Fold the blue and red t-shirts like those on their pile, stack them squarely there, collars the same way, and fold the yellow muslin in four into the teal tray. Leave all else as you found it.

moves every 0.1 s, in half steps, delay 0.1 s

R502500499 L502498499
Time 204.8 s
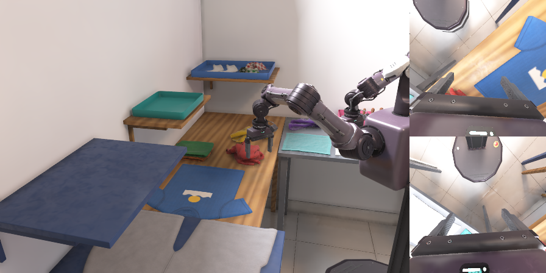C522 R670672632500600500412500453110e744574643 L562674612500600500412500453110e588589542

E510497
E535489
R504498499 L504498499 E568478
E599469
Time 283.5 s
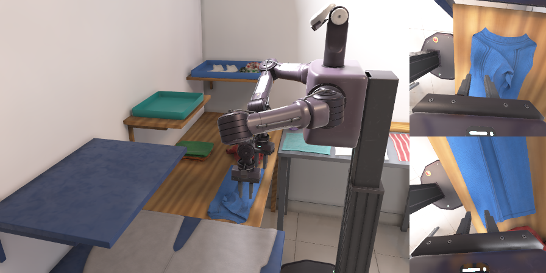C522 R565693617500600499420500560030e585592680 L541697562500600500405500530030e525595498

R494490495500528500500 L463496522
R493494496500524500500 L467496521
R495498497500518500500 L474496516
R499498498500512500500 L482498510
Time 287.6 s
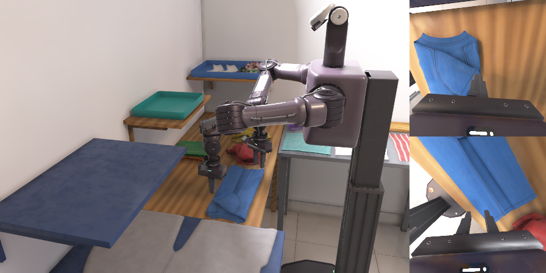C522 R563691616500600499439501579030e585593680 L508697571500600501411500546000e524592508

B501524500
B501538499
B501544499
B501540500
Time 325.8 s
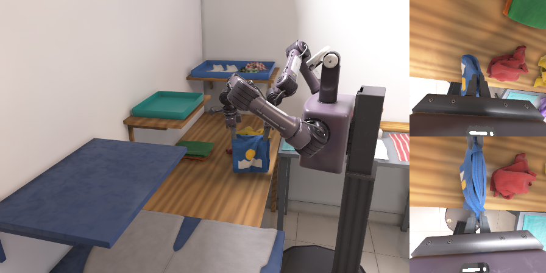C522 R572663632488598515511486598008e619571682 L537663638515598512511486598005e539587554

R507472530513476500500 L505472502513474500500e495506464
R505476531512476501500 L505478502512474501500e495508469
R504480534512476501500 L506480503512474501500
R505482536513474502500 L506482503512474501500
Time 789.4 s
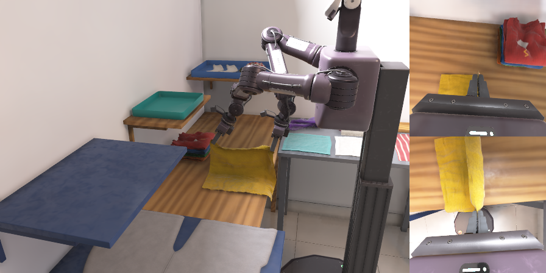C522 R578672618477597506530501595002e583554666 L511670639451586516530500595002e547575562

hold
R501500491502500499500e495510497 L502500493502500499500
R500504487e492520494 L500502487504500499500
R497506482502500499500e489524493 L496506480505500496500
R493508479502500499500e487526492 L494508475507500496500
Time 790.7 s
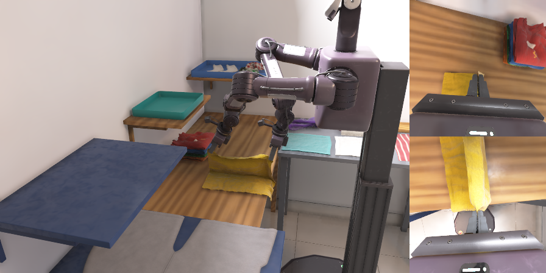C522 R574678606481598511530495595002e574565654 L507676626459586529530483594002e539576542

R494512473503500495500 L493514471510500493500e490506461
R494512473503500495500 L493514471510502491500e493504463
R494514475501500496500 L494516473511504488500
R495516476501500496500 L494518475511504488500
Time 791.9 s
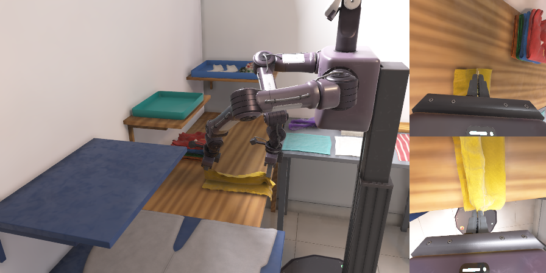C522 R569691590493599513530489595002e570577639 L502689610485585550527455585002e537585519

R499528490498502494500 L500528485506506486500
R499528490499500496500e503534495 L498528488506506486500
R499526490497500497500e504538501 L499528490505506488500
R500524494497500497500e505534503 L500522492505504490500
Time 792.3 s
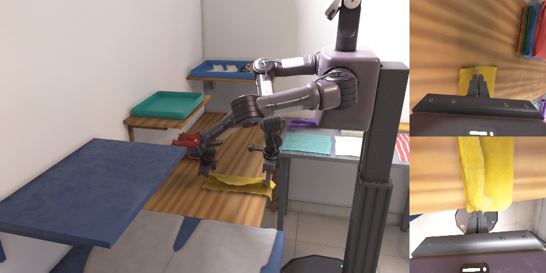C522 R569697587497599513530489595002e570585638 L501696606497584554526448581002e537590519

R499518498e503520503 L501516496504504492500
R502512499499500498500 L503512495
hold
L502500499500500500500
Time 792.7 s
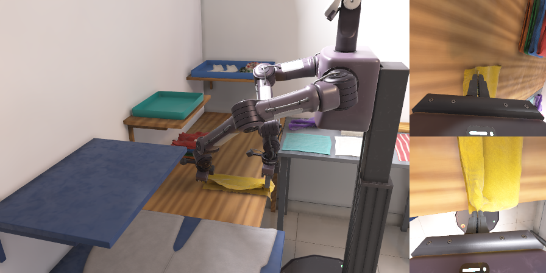C522 R568701586499599512530489595002e571590638 L500700605503582557525444579002e538594520

hold
hold
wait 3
R503498503 L503498503
L504498505
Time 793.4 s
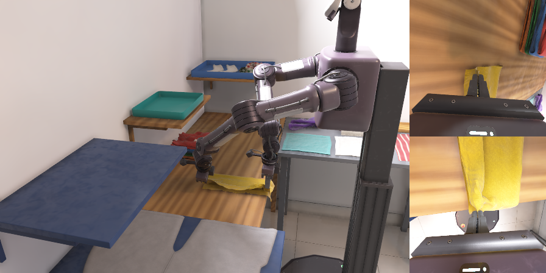C522 R568701586499599512530489595002e571590638 L500701605503582557525444579002e538594520

R501500504
hold
hold
R504500499 L504498499502500499500
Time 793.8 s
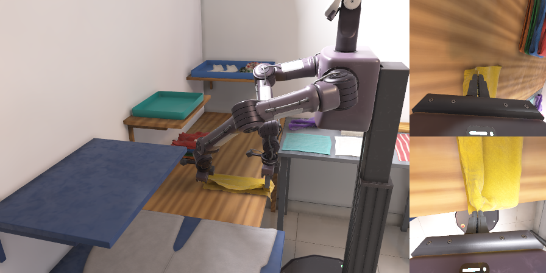C522 R568702587499599512530489595002e571590638 L500701606503582557525444579002e538594520

R503502497 L503500497
R503504495501500497500 L501504496503502497500
R503506495 L498508494505502494500
R503508495499500498500 L500510494505502496500
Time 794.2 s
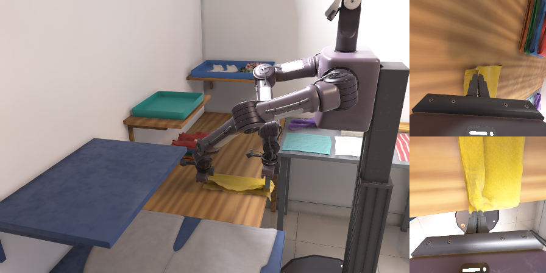C522 R568702586500599512530489595002e571591637 L500701605505581558525443578002e538595520

R504510492499500498500e505524496 L500510494507502496500
R504512492501500497500e506526500 L500510494507502496500
R503512495501500497500e505522496 L501510496507502496500
R501510497501500497500e504518492 L503510495507502496500
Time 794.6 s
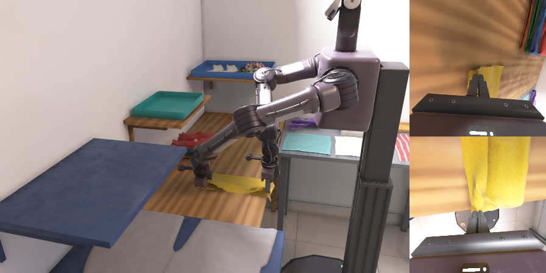C522 R568705584502599512530488595002e572595636 L499704603508578562524438575002e539599520

R501510497501500497500 L501508496507502496500
R501508497 L501506497506502498500
L502504499504500499500
R503502501
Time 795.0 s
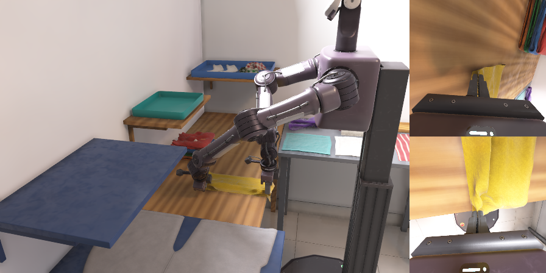C522 R568707583504599513530486594002e573597635 L499706602512575565523434571002e541603521

hold
R503498501501500497500 L504498501
R503498501
R503498501500500500500
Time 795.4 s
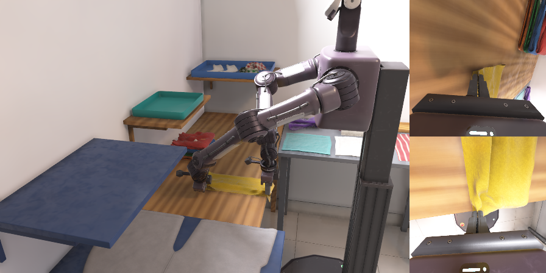C522 R568707583505599513530486594002e573598634 L499707602512574566522433571002e541603521

hold
hold
R504504499497500503500 L503500501
R507510496493500504500 L502500499
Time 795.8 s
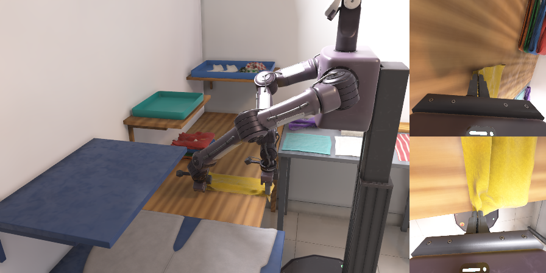C522 R568707583505599513530486594002e573598634 L499707602512574566522433571002e541603521

L502500499500502500500
R503502501498500501522 L502498499500502500512
hold
hold
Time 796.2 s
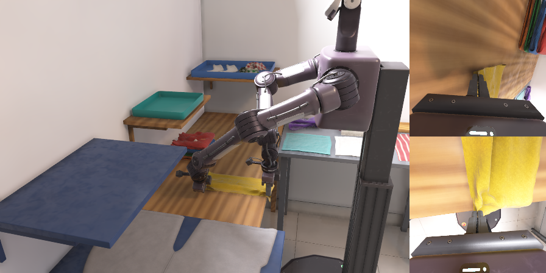C522 R569709583503599510530490595002e573598636 L499707602513574566523433571002e541604522

hold
hold
hold
hold
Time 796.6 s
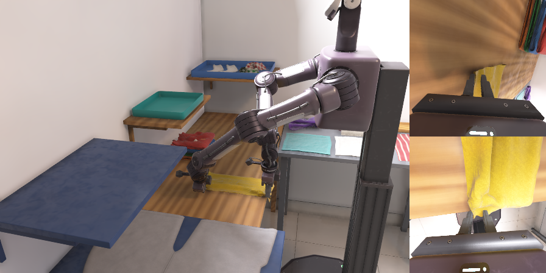C522 R569709583503599510530489595024e573599636 L499707602513574566523433571014e541604522

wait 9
R502496499 L501496497
R501492496 L500494494
R500488494 L498490488501498502500
R500484494 L499488484
R503478495499500503500 L498486482497498503500
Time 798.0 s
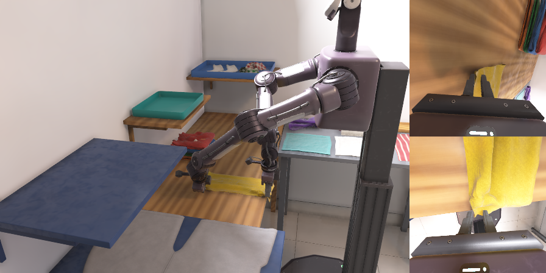C522 R568707582503599510530490595024e573598636 L498706600512574566523433571014e541603520

R504476499 L497484482495498504500
R503474503499500503500 L497480484493498504500
R503474501499500504500 L499480484491498505500
R501474502499500504500 L499478484491500505500
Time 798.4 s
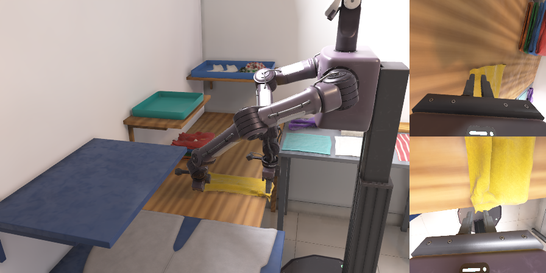C522 R568701581500600509530491595024e572594638 L497702596508578563524437574014e539597514

R503472503499500504500 L502478485491500505500
R504470505499500504500 L502478485491498505500
R504470505499500504500 L503474489493498504500
R504474505 L503474491493498504500
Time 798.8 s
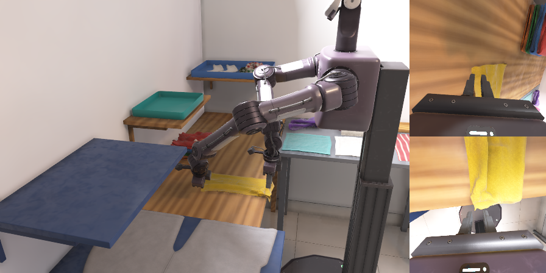C522 R569696582498600509531493595024e572592639 L497698593505581558525442578014e539592512

R504476505501500504500 L505478494493498504500
R504482505 L505484494
R503486503 L503486497496500501500e499500498
hold
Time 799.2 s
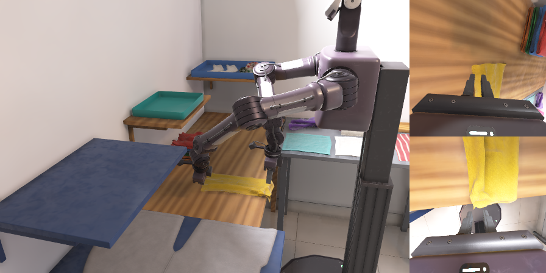C522 R569691582496599509531493595024e571589641 L497694591502583555525446580014e538588509

hold
hold
hold
hold
B496500500
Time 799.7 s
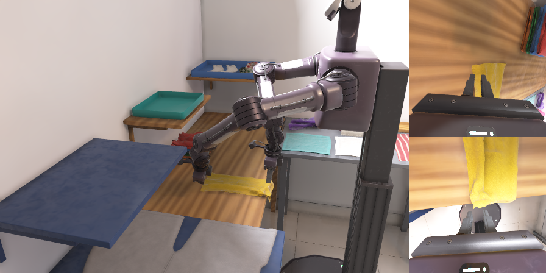C522 R569691582496599509531493595024e571589641 L497693591503584554525447581014e538588508

R503498501 B486500500
B471499499
R510496499499500503500 L510492499501500502500 B458498498
B448497498
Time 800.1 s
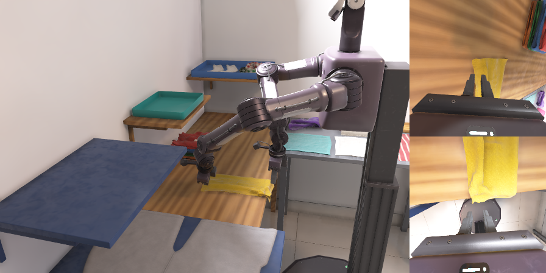C522 R576691581496600509531493595024e577589640 L504694589503584554525447581014e544588507

B442497498
B441497498
B446497498
B454498498
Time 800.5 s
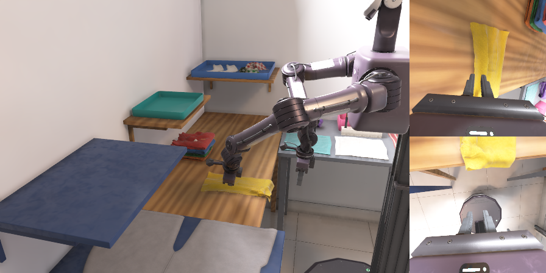C522 R605691574495600509532494595024e607589633 L533693583503584555526447580014e573588500

B466498499
B479499499
hold
hold
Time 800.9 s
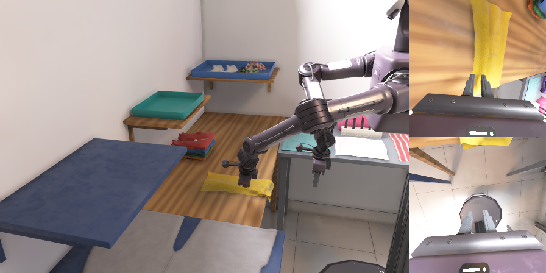C522 R615691571495600509532493595024e617589631 L543693581503584554527447580014e583588498

hold
hold
hold
hold
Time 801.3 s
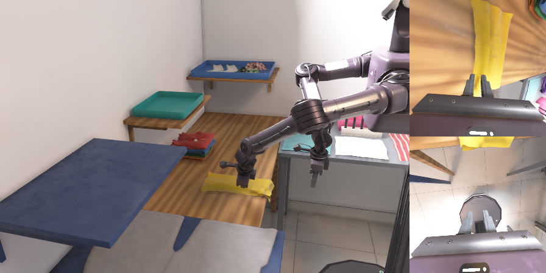C522 R613691572496600508532493594024e617589631 L542694581503584554526447580014e582588498

hold
hold
R499500503
hold
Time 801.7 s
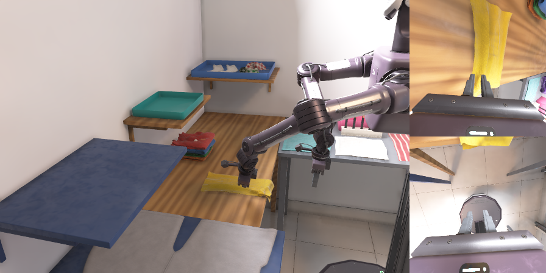C522 R614691571495600508532493595024e617589631 L542693581503584554527447580014e583588498

R503498503499500503516 L504496501500498500526
R502498514497504505500 L508494498501494502500
R499500528496508508500 L509492495503490501500
R497500541493512511500 L515492493503486501500
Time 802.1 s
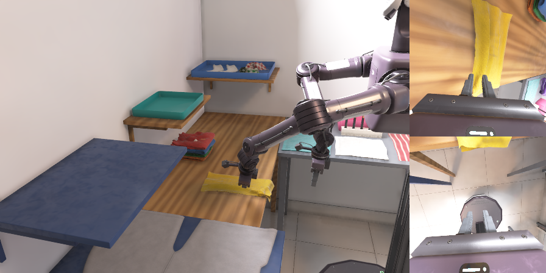C522 R614691574493599507534495594024e617588632 L543693580501584555524447581026e583588497

R494498552490514514500 L517494493503480503500
R493498563489518518500 L520492491505476503500
R493500570488520521500 L522490489506472504500
R492498566488520521500 L522492489506472504500
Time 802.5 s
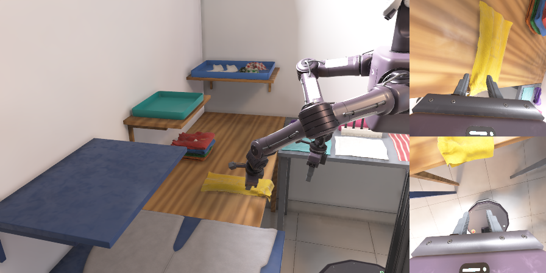C522 R612691586482598502545507589040e622587647 L546691579491582557512444582040e585588489

R491498564487520519500 L522494491505472503500
R490500560487520519500 L522494491505472503500
R491500556488520521500e556494570 L522494491506472504500
R491500549486520521500 L522496491506472504500
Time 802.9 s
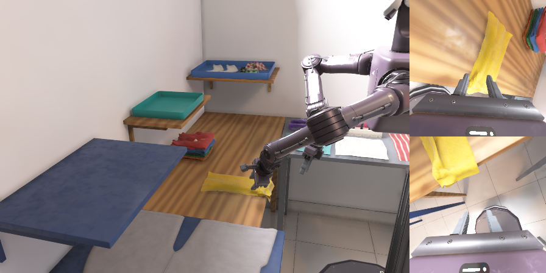C522 R609691599468595496556522580040e633586666 L551690576476579556496441581040e588590480

R490500541486520521500e565506559 L520494491506472504500
R490500535488522521500e569524551 L522496491505472503500
R490500528487522519530e569528545 L522498491508472504530
R487498519485520519500e562524537 L522498491509474503500
